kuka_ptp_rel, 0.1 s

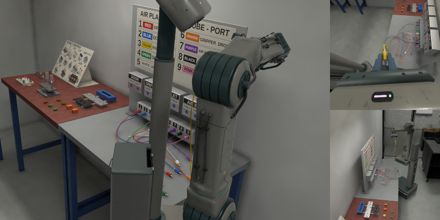R joints -51 -14 1 108 48 90 -94, 105 329 1366, -61 43 -67, 58 81 -1, 15. Torso joints 574. Base. Camera -142 -636 1686, 9 91 -40, 99 -6 8

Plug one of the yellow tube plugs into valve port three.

GRIP(0.0)
